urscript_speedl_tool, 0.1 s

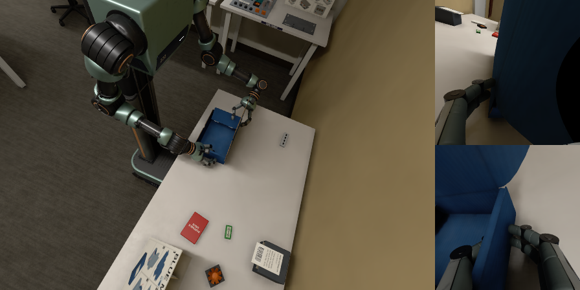R 107 923 451, 75 66 7, -13 26 -96, 7, tips 0 -15 143, 12 9 143, -12 10 144. L 233 879 664, -51 39 -77, -86 -23 45, 42, tips 0 27 146, 12 -28 146, -12 -37 146. Base. Camera 1753, 12 86 49, 99 -14 0

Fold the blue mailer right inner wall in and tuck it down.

speedl(in_tool([-0.009, 0.002, 0.022, 0.00, 0.00, 0.00]), a=5) # right
rq_move(255) # right
set_thumb([0.000, 0.030, -0.020]) # right
set_index([0.000, -0.026, -0.010]) # right
set_middle([0.000, -0.020, -0.010]) # right
speedl(in_tool([0.000, 0.000, 0.000, 0.00, 0.00, 0.00]), a=5) # left
rq_move(201) # left
set_thumb([0.000, -0.014, -0.002]) # left
set_index([0.000, 0.000, 0.000]) # left
set_middle([0.000, 0.019, 0.000]) # left
set_base([0.000, 0.000, 0.00])
